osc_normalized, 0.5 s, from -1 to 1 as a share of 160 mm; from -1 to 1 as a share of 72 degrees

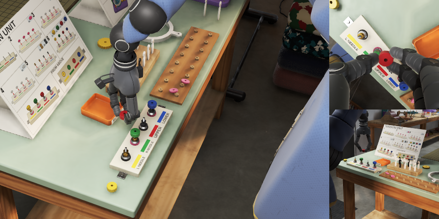R 580 185 990, -1 -1 -100, 88 -48 0, 16, tips 0 -20 177, 15 19 178, -15 18 178. Base. Camera -86 1071 2071, 37 -62 -69, -82 -56 6

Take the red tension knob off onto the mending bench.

[0.118, 0.658, -0.174, 0.004, -0.004, -0.430, 0.99, 0.000, 0.000, 0.000, 0.000, -0.006, -0.006, 0.000, 0.000, 0.000, 0.000, 0.000, 0.000]
